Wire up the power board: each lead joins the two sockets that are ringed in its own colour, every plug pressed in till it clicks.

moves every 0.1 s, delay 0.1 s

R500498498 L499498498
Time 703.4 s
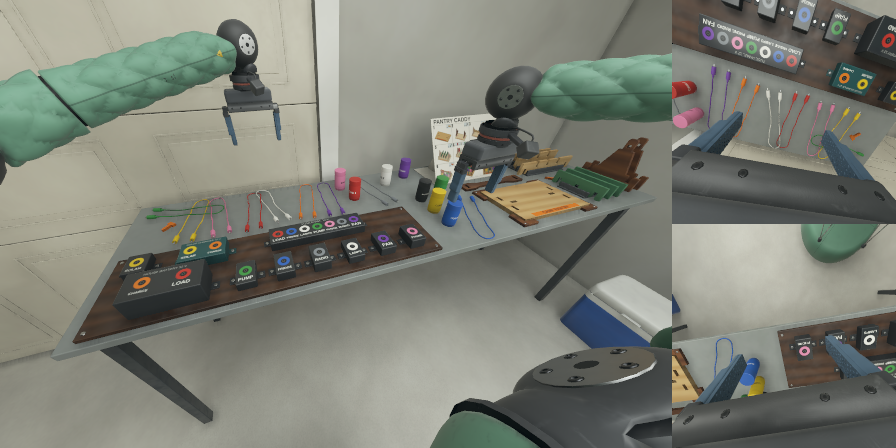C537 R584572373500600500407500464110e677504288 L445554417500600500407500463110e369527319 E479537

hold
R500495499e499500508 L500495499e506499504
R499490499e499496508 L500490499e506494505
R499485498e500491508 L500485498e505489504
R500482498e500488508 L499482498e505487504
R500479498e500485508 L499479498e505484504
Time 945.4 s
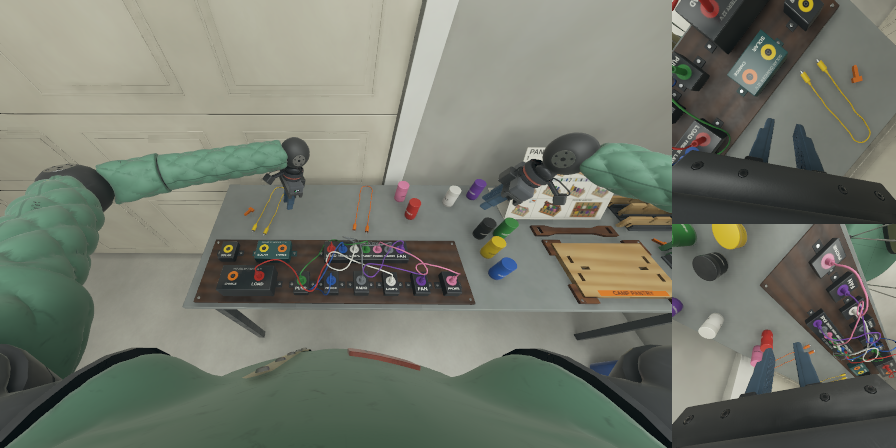C554 R612631364470594517449500414027e696556250 L455661388474596486455501589027e359590336 E500554

L476504506496484508500
L476506506495484507500e506495507
L478507505494484507500e507486511
L478509506494483507500e508484512
L479512505494483506500e510490511
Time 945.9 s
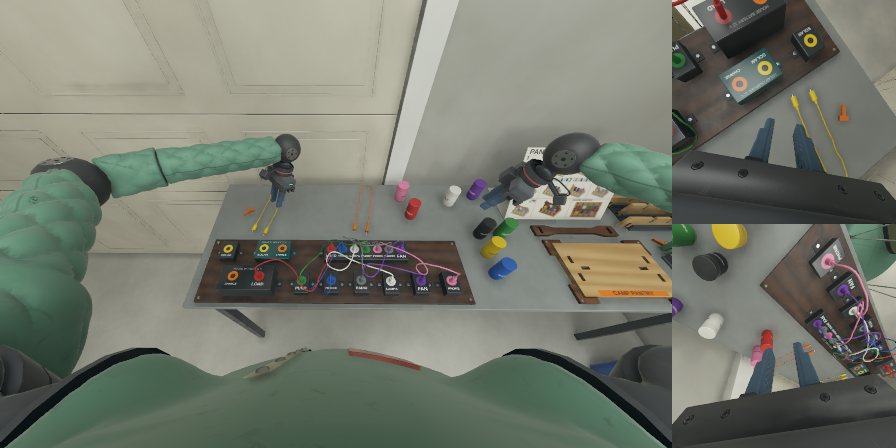C554 R612631364470594517449500414027e696555250 L443665392468590469430500572027e359587337 E500554

L480514505494484505500e510499508
L481516505493484505500e511506506
L481518504492484505500e513504508
L482519504493484504500e514502510
L484521504493483504500e515508508
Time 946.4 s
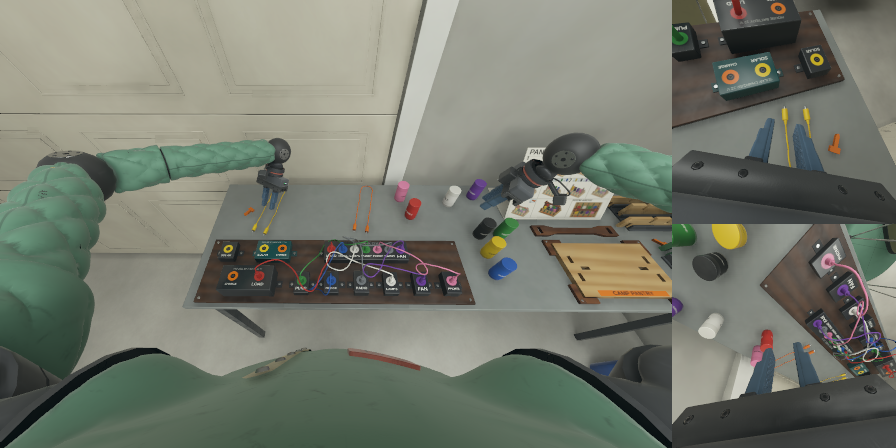C554 R612631364470594517449500414027e696555250 L432675395474580447411500545027e363585341 E500554

L486524503492483504500
L491526501493486503500
L495527500494488501500
L498523499496491501500
L499515499497494501500
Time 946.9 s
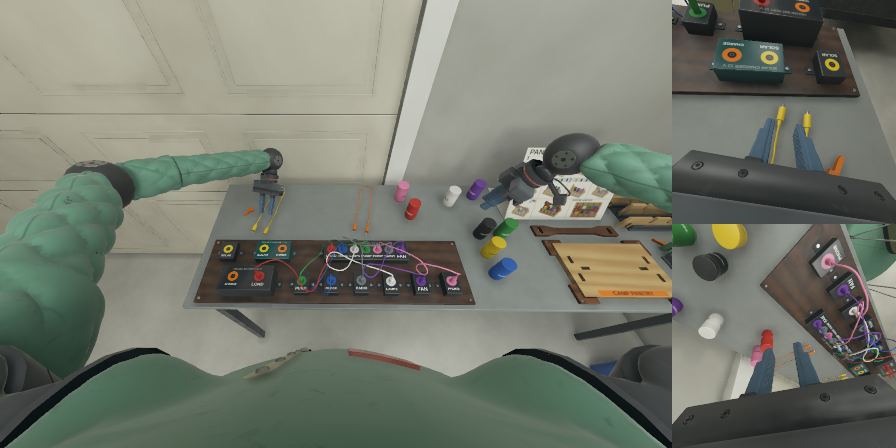C554 R612631364470594517449500414027e696555249 L428689396485571432402500521027e368594341 E500554

L500506499499497500500
L499502498
hold
hold
L498503495500501500500
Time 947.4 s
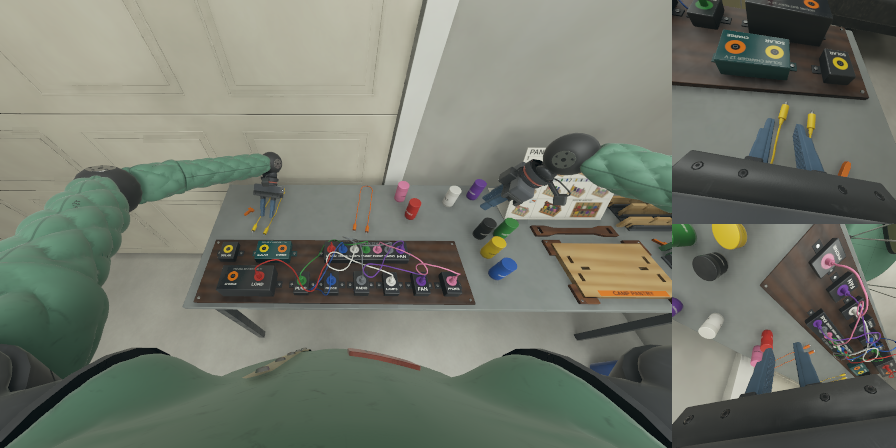C554 R612631364470594517449500414027e696555249 L429691396487571430402500518027e369596341 E500554

L497507490500502500500
L496512484500504500500
L496513481500504500500e502505499
L497513482500504500500
L497511485500503500500
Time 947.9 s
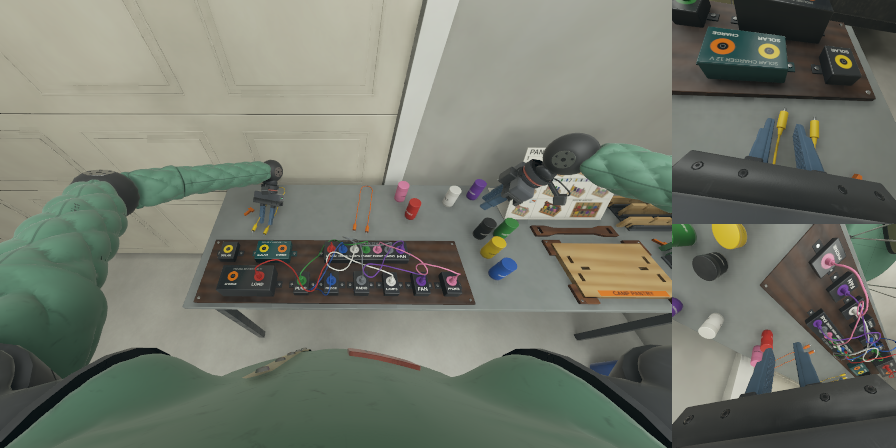C554 R612631364470594517449500414027e696555249 L427696390483570431403500523027e367597339 E500554

L498510489500502500500
L498508493
L498507495
L498507495
L499504497
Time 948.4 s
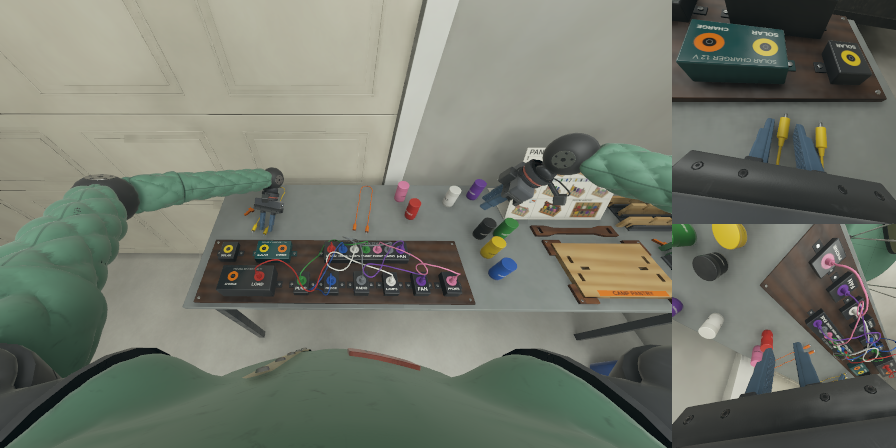C554 R612631364470594517449500414027e696555250 L427701386482570431403500526027e367599338 E500554

hold
hold
L499499499501501500473
hold
L499499499500500500500
hold
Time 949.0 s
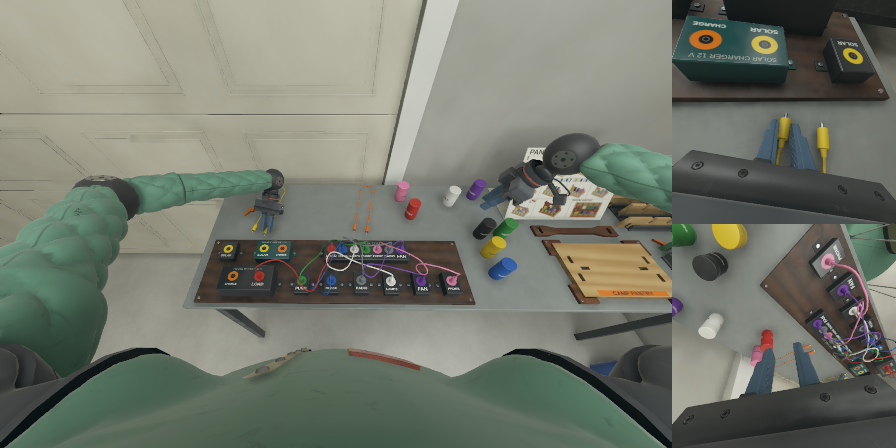C554 R612631364470594517449500414027e696555250 L427702386481571432404500526013e367600337 E500554

hold
L499495499503502499500
L499489499505504498500
L499481499509506497500
L499476498511507496500
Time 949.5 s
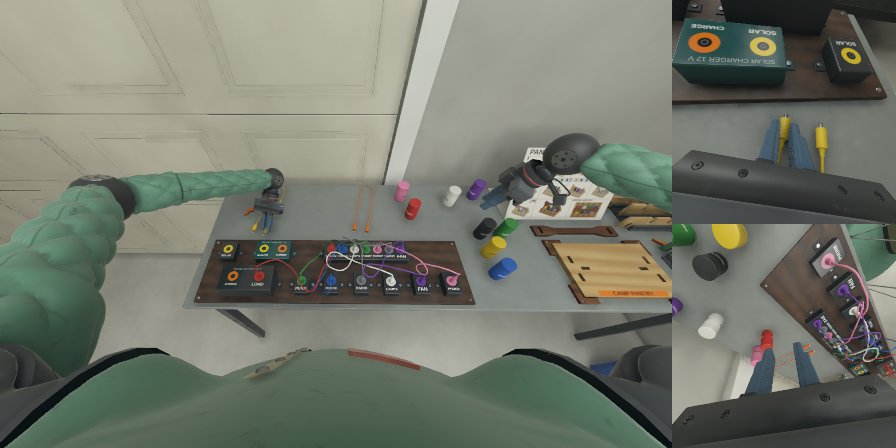C554 R612631364470594517449500414027e696555249 L427700385480573435404500529013e365598336 E500554

L499472498513509495500e480480493
L500471497514510494500e479479492
L500471496515511493500e477480488
L500473494514511493500e478483486
L500474494513511492500
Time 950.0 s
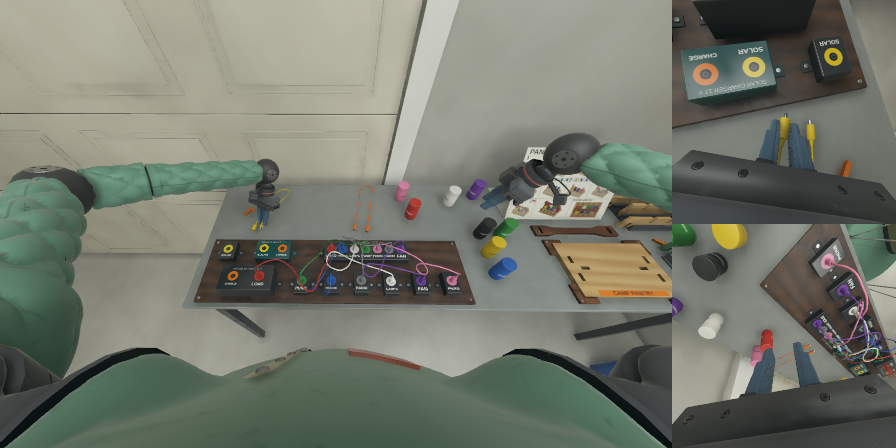C554 R612631364470594517449500414027e696555250 L427687385479588458410500544013e351587330 E500554

L501474493513511491500
L501475492513510491500
L501474492513510490500
L500475492512510490500
L500476492512511489500
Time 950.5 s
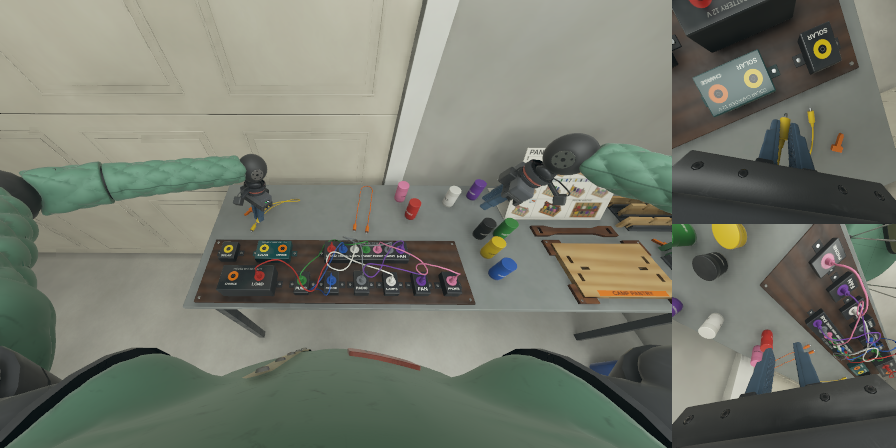C554 R612631364470594517449500414027e696555250 L428674382488598484421500561013e338579319 E500554

L501477491512511489500
L501478490511511488500
L502480488511511488500e481491473
L502483487510510488500e482491473
L503489483510510487500e482493470
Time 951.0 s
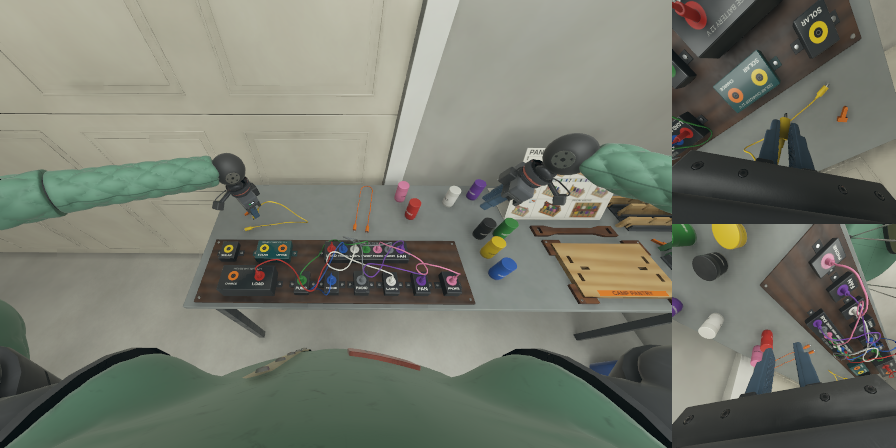C554 R612631365470594517449500414027e696556250 L429661377509599508436500577013e323572300 E500554

L503495480510511486500
L503502478509511486500
L503507479508511486500
L503512481507511485500
L503516482507510485500
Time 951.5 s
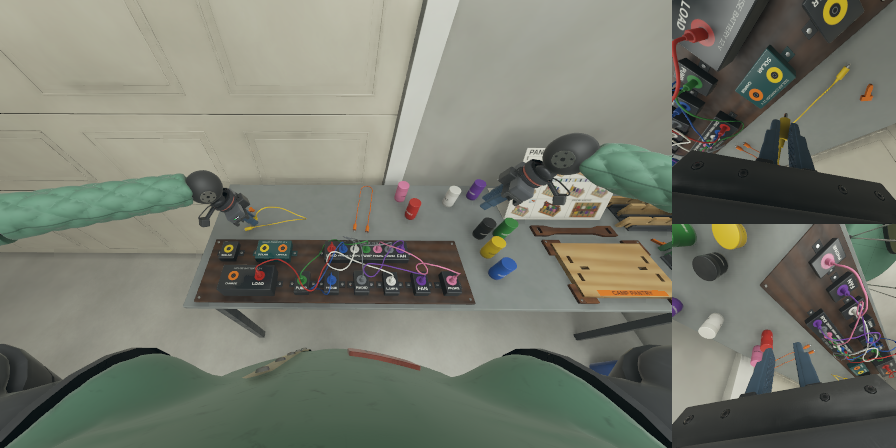C554 R612631365470594517449500414027e696556251 L431661367535592519452500588013e315571283 E500554

L502520484507510485500
L502523487506511485500
L501526491505510486500
L500526496504508488500
L500522498503506491500
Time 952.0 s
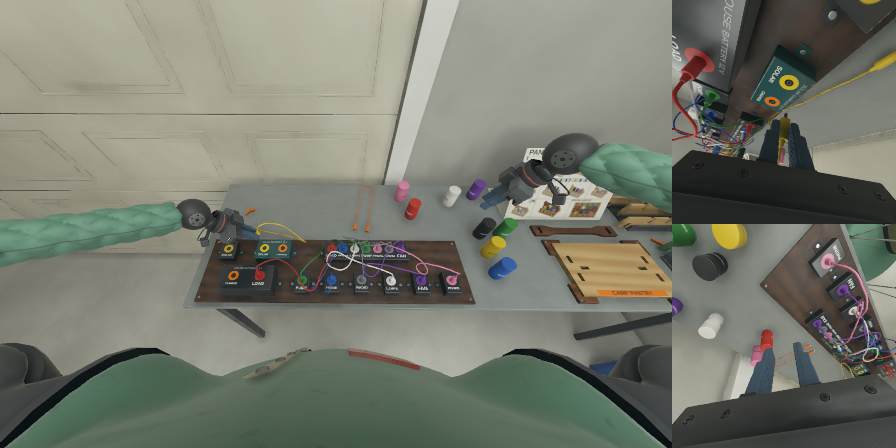C554 R612631365470594517449500414027e696556251 L433673361561577519469500595013e314575276 E500554

L499515498502504494500
L500507498502503497500
hold
hold
hold
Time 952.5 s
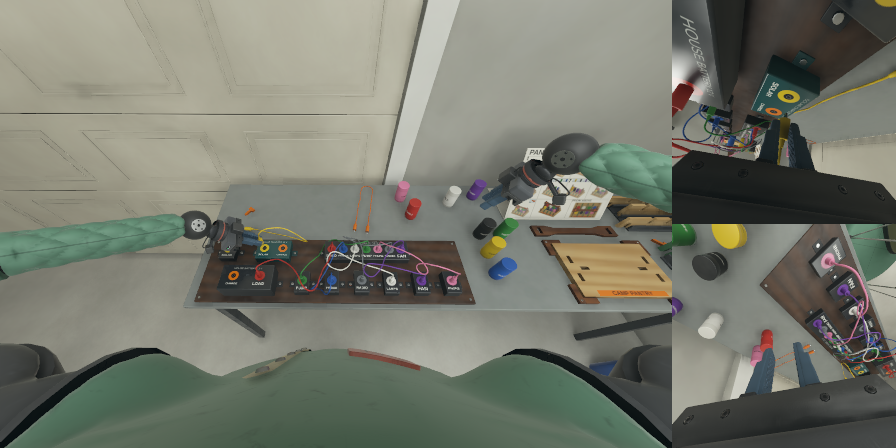C554 R612631365470594517449500414027e696556251 L433679360568571518475500597013e314578276 E500554

hold
hold
L499505499
L499511499
L500514499500500499500e505508509
L500513499
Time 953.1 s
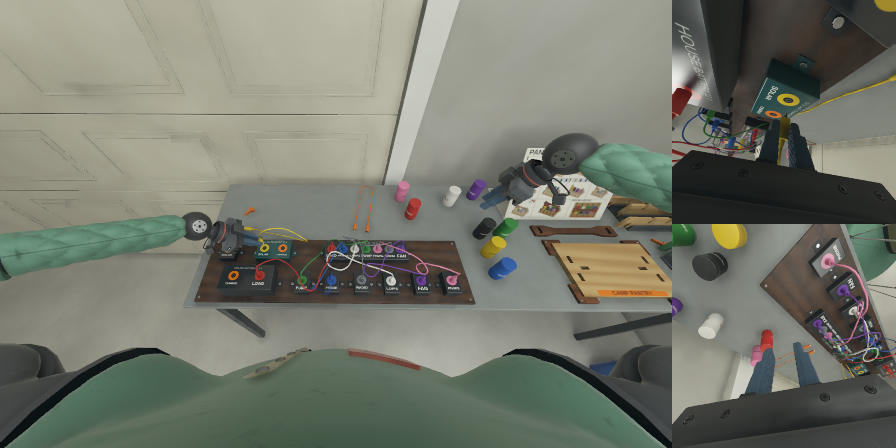C554 R612631365470594517449500414027e696556251 L433682360568571518475500597013e315579276 E500554

L500511499
L500509498
L499508499
L499508498
L499509499
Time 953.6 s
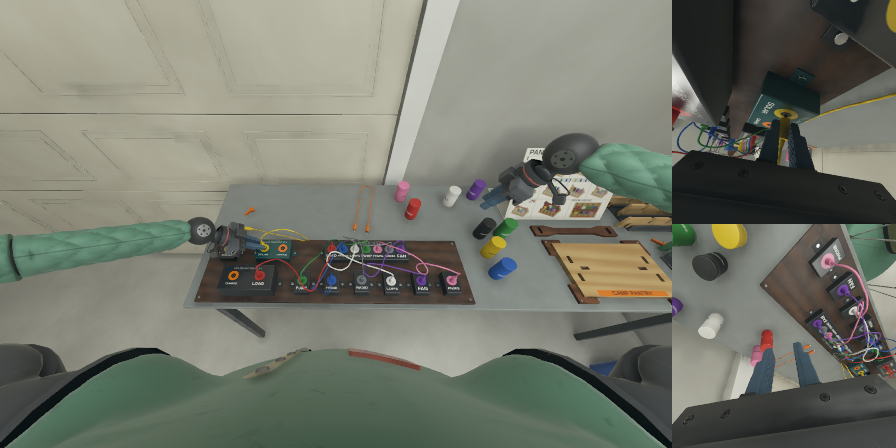C554 R612631365470594517449500414027e696556251 L433687361569571518475500597013e316582278 E500554

L499511499
hold
hold
L499502499
L499498499
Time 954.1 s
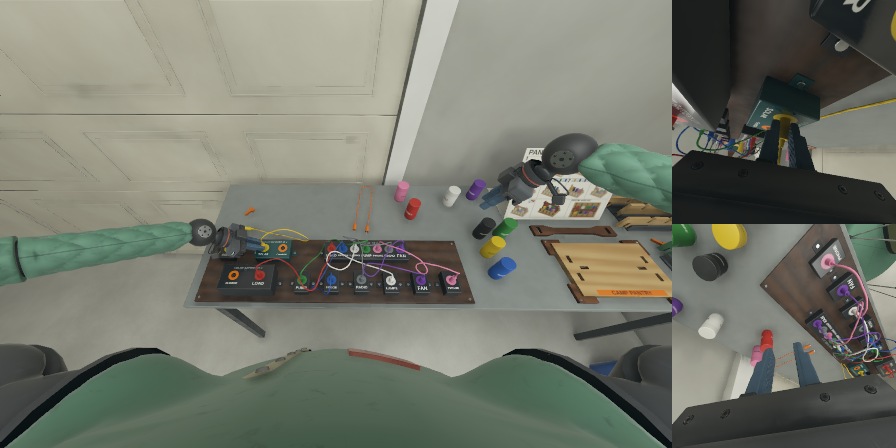C554 R612632365470594517449500414027e696556252 L433689361569570518475500597013e316583279 E500554

hold
hold
hold
L499497499
L499497499500500500518
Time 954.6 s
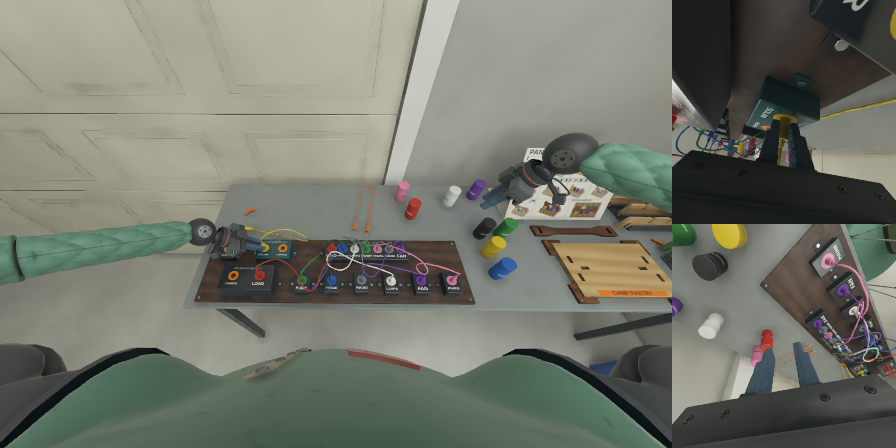C554 R612631365470594517449500414027e696556251 L433689360569571517475500597013e316582278 E500554

hold
hold
hold
L500498498500500501500
L498494498499500503500
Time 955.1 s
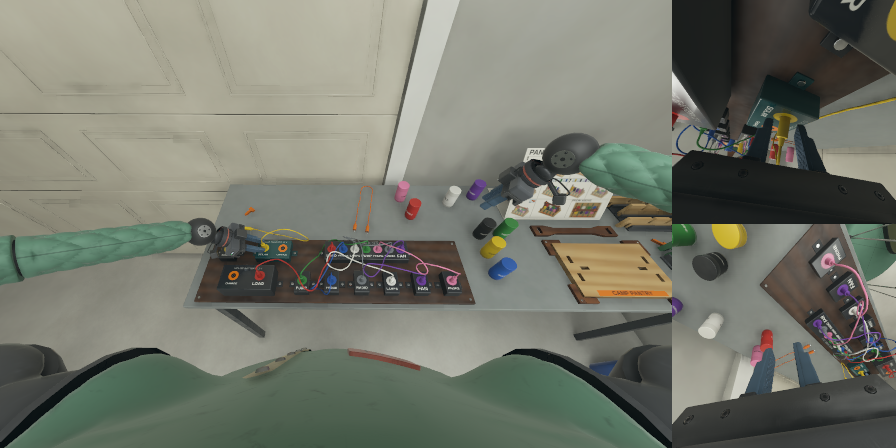C554 R612631365470594517449500414027e696556251 L433688360569571517475500597031e316582278 E500554

L495488498499501506500
L492481497498502510500
L490474498497502513500e498481507
L489470499496503516500
L489469502496503518500
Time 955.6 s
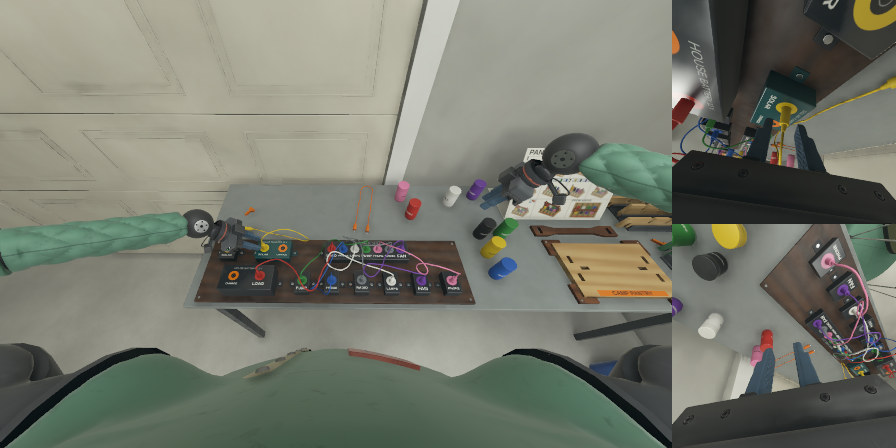C554 R612631365470594517449500414027e696556251 L429679360557581513478500597031e315573279 E500554

L490471507496503519500
L492474512496503520500
L494477514496503519500
L494479517496503519500
L494482519497504519500
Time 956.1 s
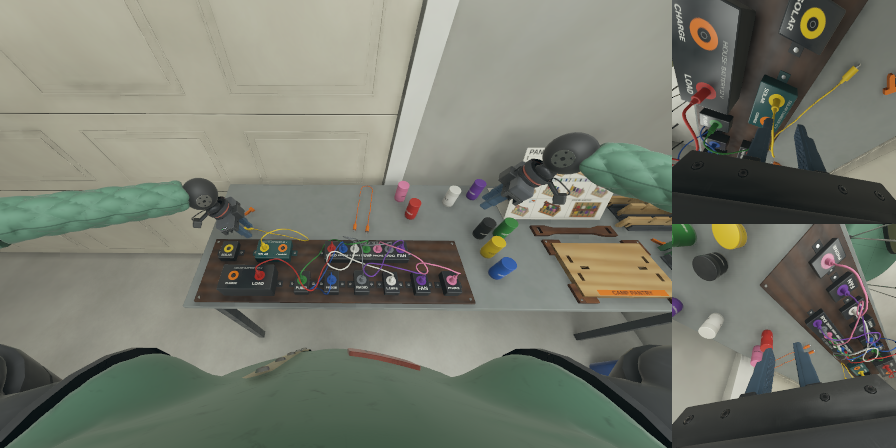C554 R612631365470594517449500414027e696556251 L425666365526596505483500598031e318569290 E500554

L494486520497504519500e520497541
L494492521497503519500e523498543
L494498523498503519500e527500545
L494505521498503519500e527501543
L494510519498503519500
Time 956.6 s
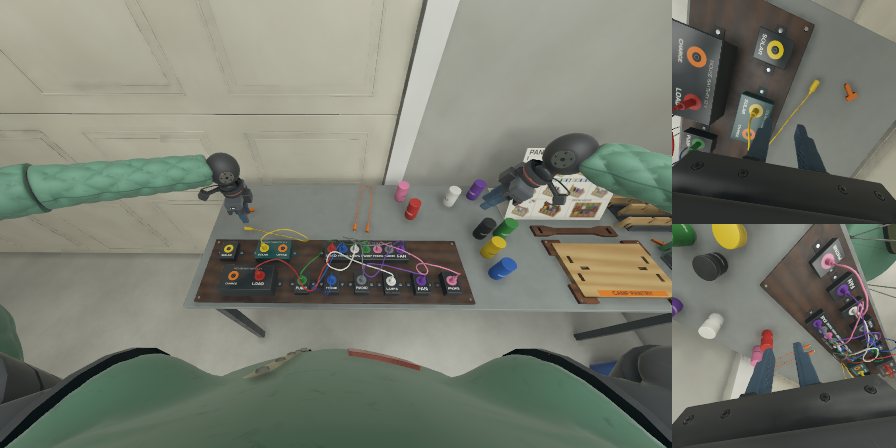C554 R612631365470594517449500414027e696556250 L422662377492600499489500599031e328568310 E500554

L494515518498504520500
L494519515499504519500
L495522513499503519500
L495524512499503519500
L496525511500503519500
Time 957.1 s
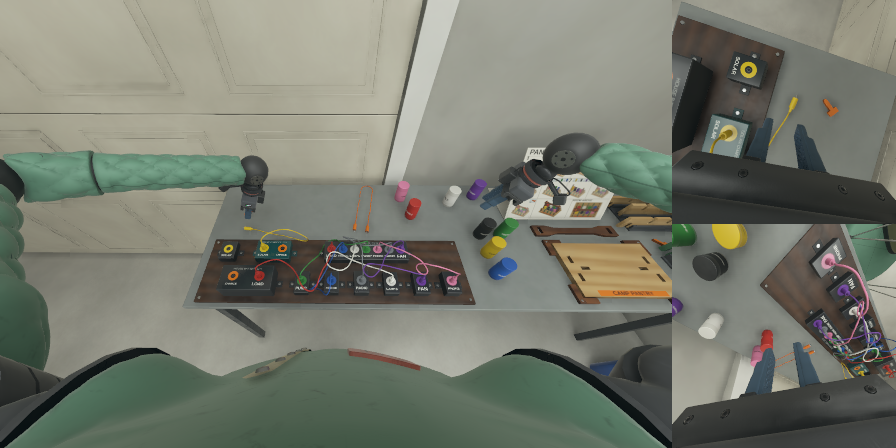C554 R612631364470594517449500414027e696555250 L419671385461592497494500600031e340571324 E500554

L496528509500503519500
L497530506500503517500e538517529
L498530503500503515500e536517525
L499524500500502511500
L499516498500502507500
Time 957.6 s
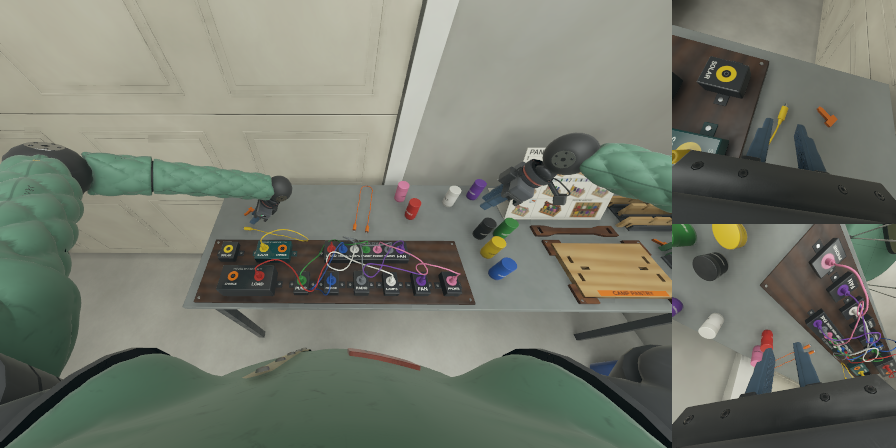C554 R612631364470594517449500414027e696555250 L417686389434575499499500600031e357579338 E500554

L499508499500501504500
hold
hold
hold
L494503499
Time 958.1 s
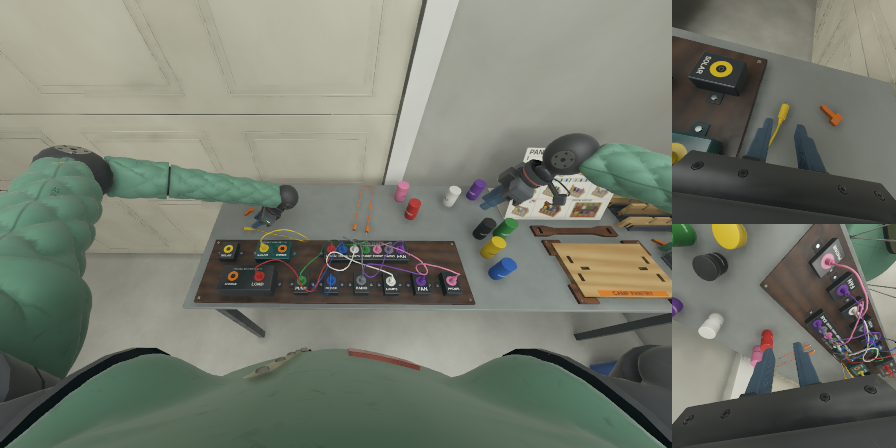C554 R612631364470594517449500414027e696555250 L418691389429570500501500600031e362583341 E500554

L488507499501499500500
L483512498501498500500
L481513498500498499500
L482514499
L484512500500499500500
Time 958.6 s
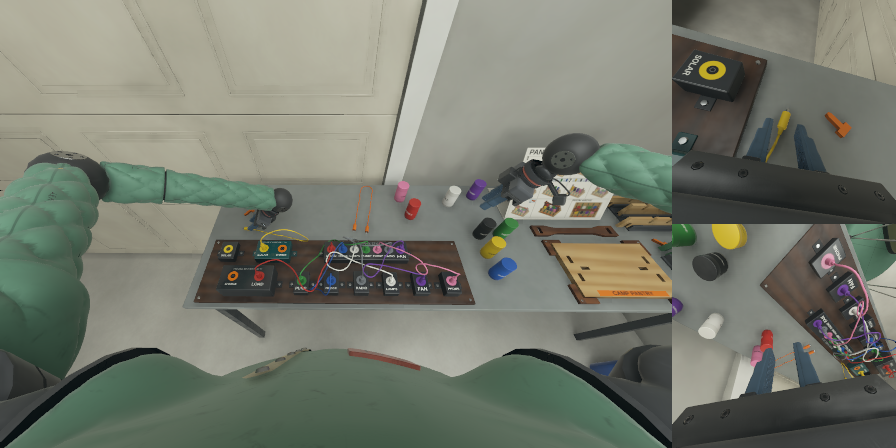C554 R612631364470594517449500414027e696555250 L411696389429571499498500600031e359584338 E500554

L488510499
L493508499
L496507499
L496507499
Le506502504
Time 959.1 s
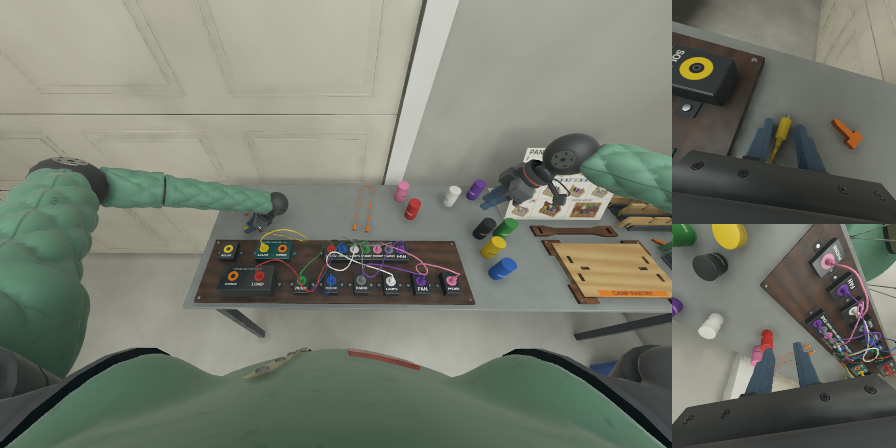C554 R612632364470594517449500414027e696555250 L406702389429570498498500600031e358587337 E500554

hold
hold
hold
L499500499500500500469
hold
hold
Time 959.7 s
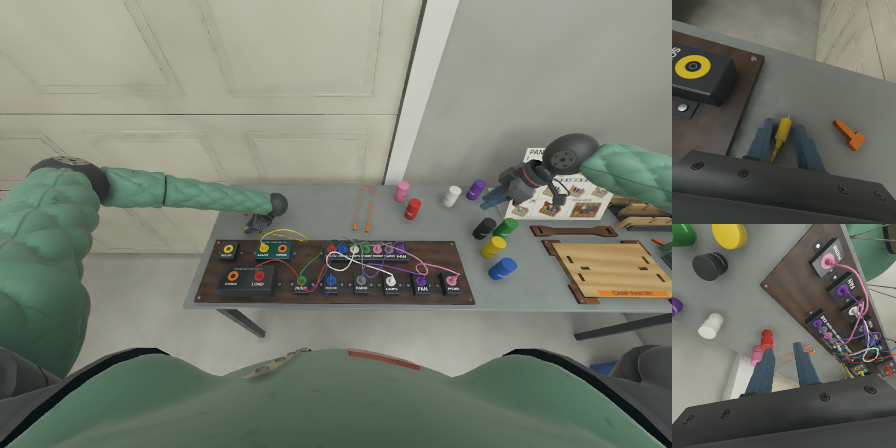C554 R612631364470594517449500414027e696555250 L406702389429570498498500600014e359587337 E500554

hold
L499499498500500499500
L499494498500500497500
L499487499500500494500
L499477499501500489500
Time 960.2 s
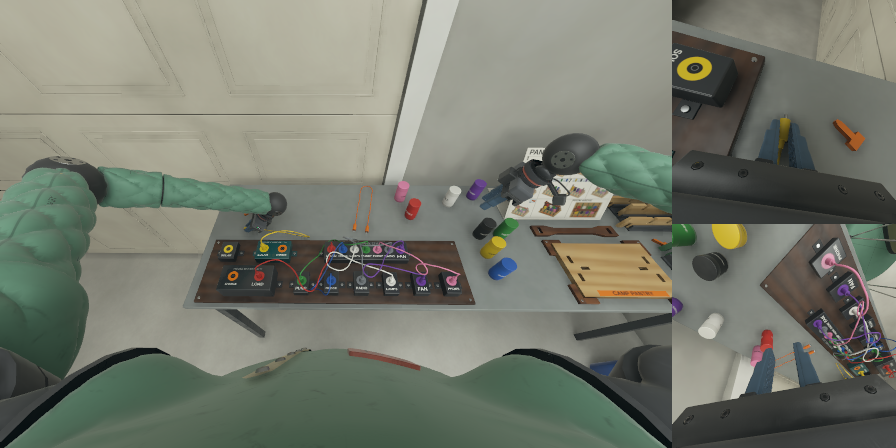C554 R612632364470594517449500414027e696555250 L406700389432573498498500600013e356585335 E500554

L499470498501500486500
L498467497500500483500
L498466495500500481500
L497466493500500481500e468479472
L497467492500500481500e470480471
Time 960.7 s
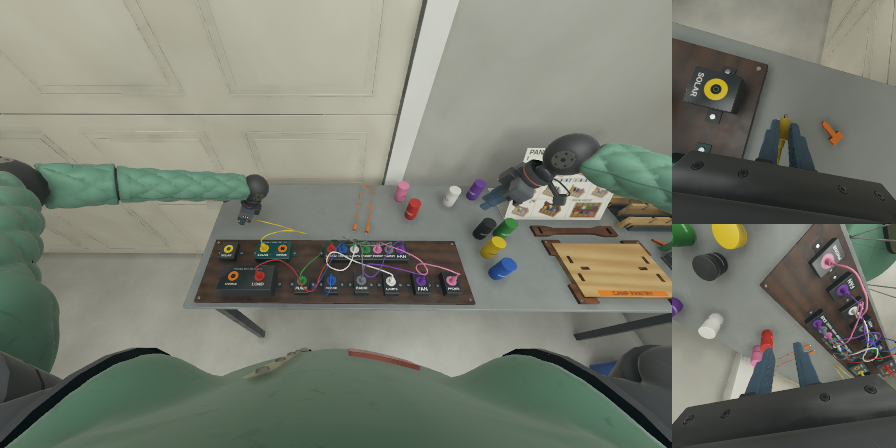C554 R612631364470594517449500414027e696555250 L406684388457590499498500600013e339574322 E500554

L497469491500500481500
L496468490500500480500
L496470489500501480500
L495471488501501480500
L495474486500500481500
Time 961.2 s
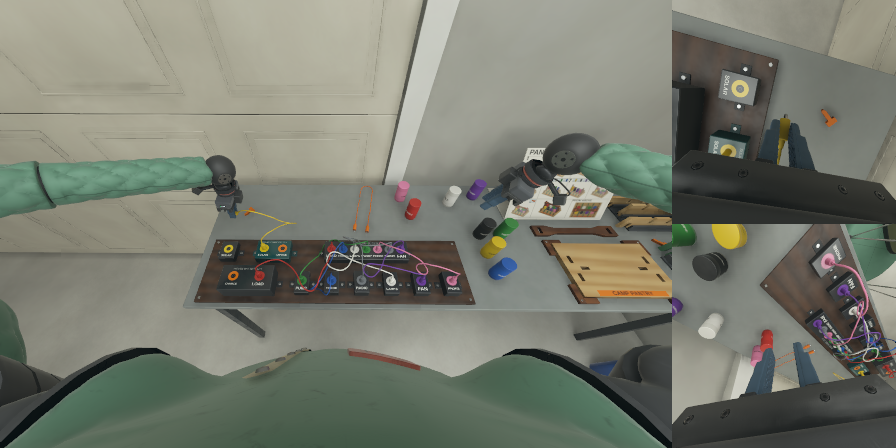C554 R612631364470594517449500414027e696555250 L405669383487599500499500600013e326568306 E500554

L495476485500500481500
L494480482500500480500
L493485480500500480500
L492494477500500481500
L492504474500501481500
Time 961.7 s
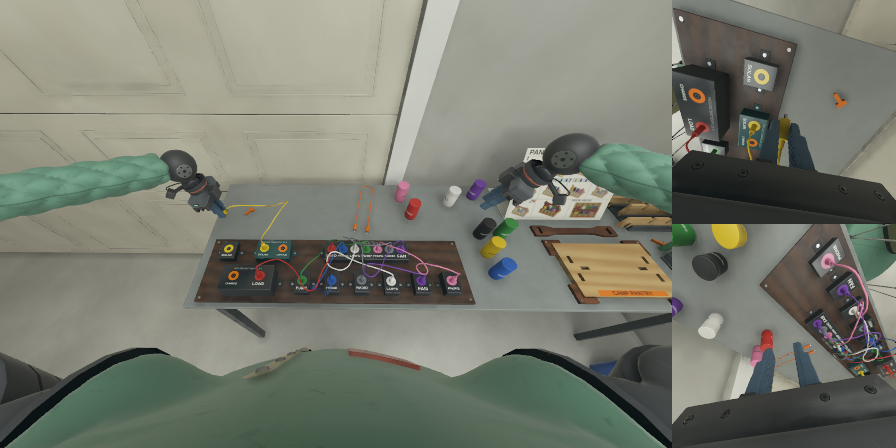C554 R612631365470594517449500414027e696556251 L402659374525597500499500600013e313563280 E500554

L492512475500501481500
L492517476500500480500
L493522479500500480500
L495527482500500481500e498507490
L496530487500500483500e501510500
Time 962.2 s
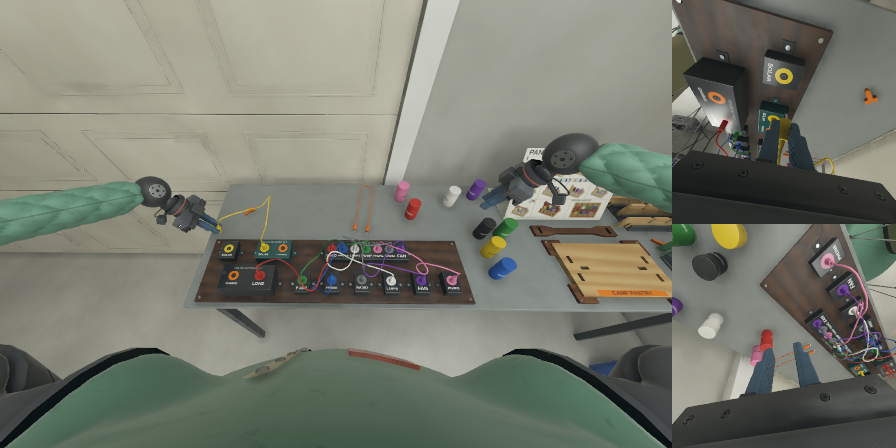C554 R612631365470594517449500414027e697556251 L398670363557582500500500600013e310564267 E500554

L498529493500501485500e504514509
L500524497500501489500
L500517498500500493500
L500509498
L501502498501500499500
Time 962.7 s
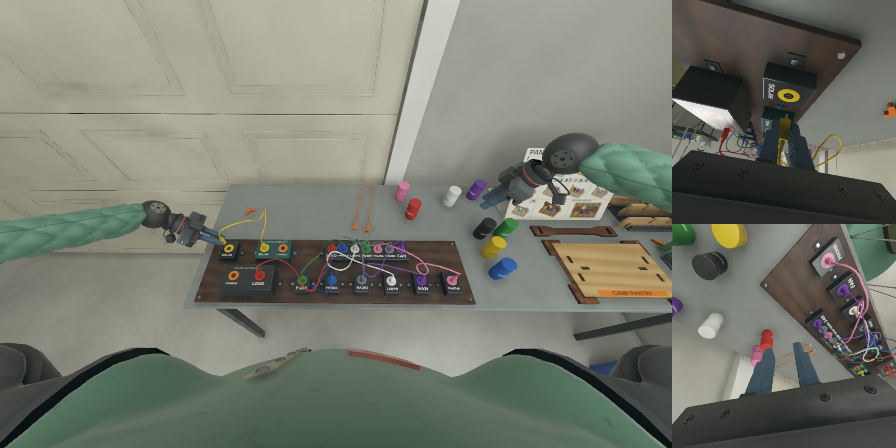C554 R612631365470594517449500414027e697556251 L398681361570571499500500600013e311569268 E500554

hold
hold
hold
L500498500
L500498500
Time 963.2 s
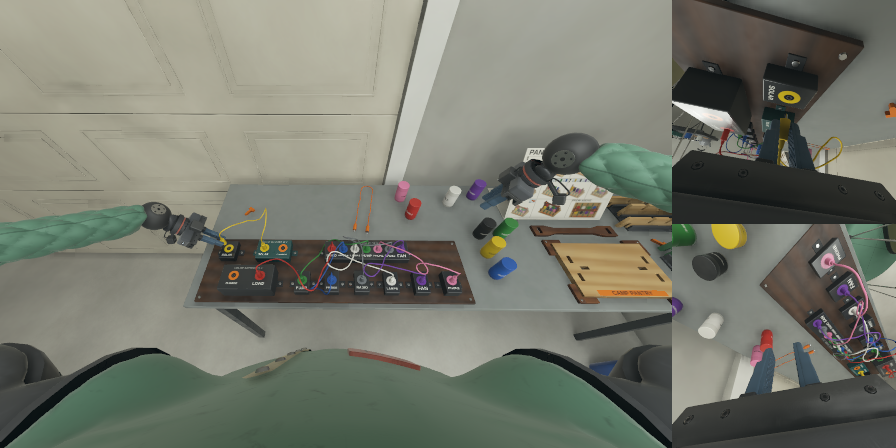C554 R612631365470594517449500414027e697556251 L398681361570571500501500600013e311570269 E500554

L501498500
L501498500
hold
hold
hold
L500504499
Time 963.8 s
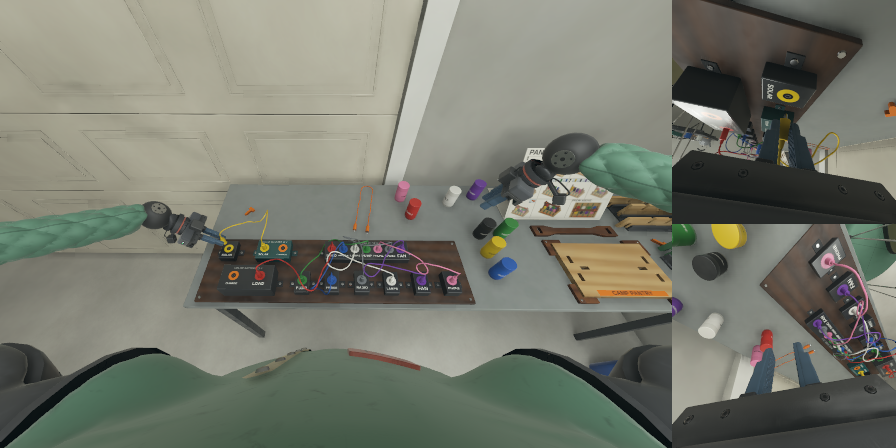C554 R612631365470594517449500414027e697556251 L398681361570571500501500600013e311570269 E500554

L500510498
L500514498500500499500
L499514499
L500512499
L500508499
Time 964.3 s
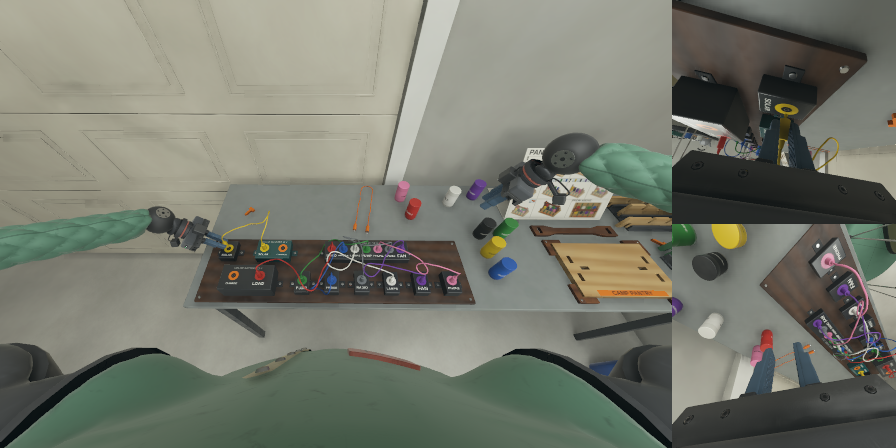C554 R612631365470594517449500414027e697556251 L398687361571570500501500600013e312572271 E500554

L500507499
L500507499
L500510499
L500510500
hold
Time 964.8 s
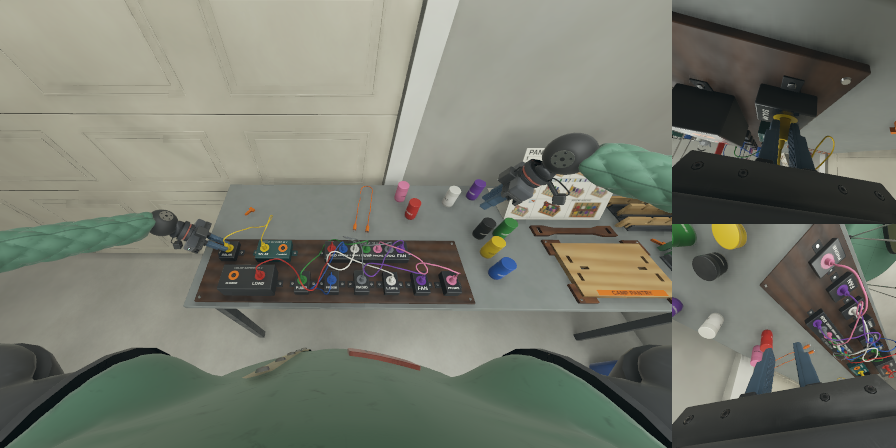C554 R612631365470594517449500414027e696556252 L398691361571570500501500600013e312575273 E500554

hold
hold
L500501500
L500497499
L500496499
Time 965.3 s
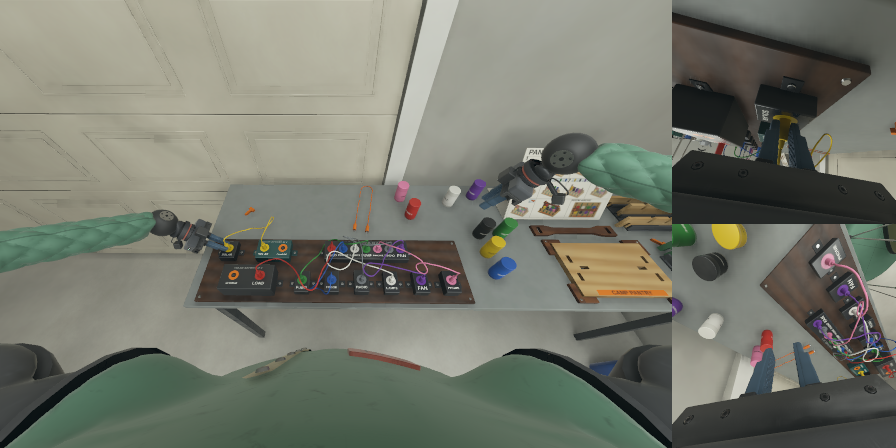C554 R612631365470594517449500414027e696556252 L398690361571570499501500600013e312575272 E500554

hold
hold
L500496500
hold
L500498499500500500500
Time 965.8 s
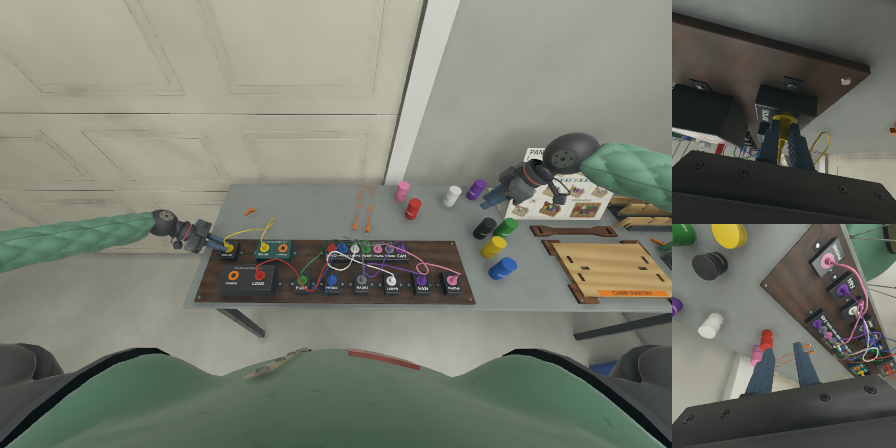C554 R613631365470594517449500414027e697556251 L398690361571571499501500600013e313574272 E500554

hold
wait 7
L500499499500500500514
hold
hold
hold
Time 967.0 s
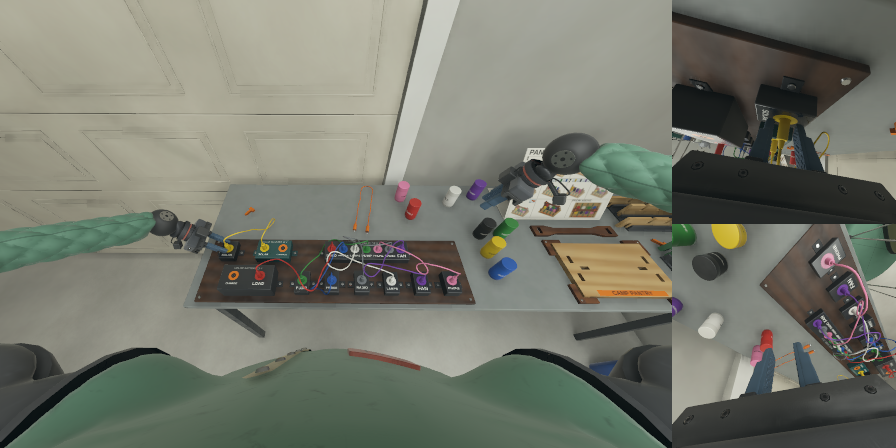C554 R612631365470594517449500414027e697556251 L398691361571571499501500600027e313574272 E500554

L499494499
L495486500500498502500
L492476500500496504500
L490467500500494506500
L496461501500492509500
L509457505499489512500
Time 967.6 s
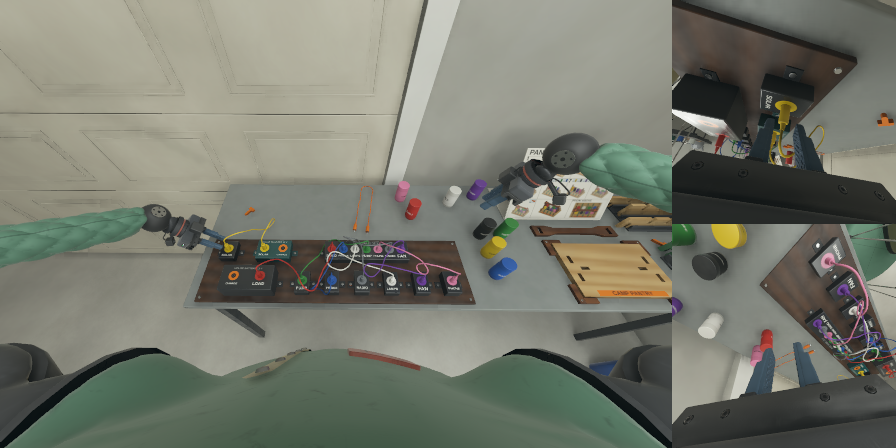C554 R612631365470594517449500414027e697556251 L395682361567574503496500600027e310569267 E500554

L524460509498488513500
L534465512498487513500
L541475513497487513500e508500532
L544483513496488512500e512503543
L547488515496488512500
